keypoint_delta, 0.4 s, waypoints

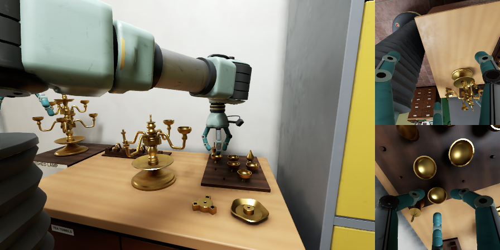R 115 225 694, 0 100 0, -90 0 -44, 55, tips 0 -35 146, 31 18 146, -31 17 146. L -482 46 550, 28 95 -13, -7 15 99, 142, tips 0 82 147, 71 -41 147, -71 -41 147. Base. Camera 1198, 0 18 98, 100 2 0

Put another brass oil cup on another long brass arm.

R499525501504500502496500498t500501500i500500500m500500500 L500500500 B500500500
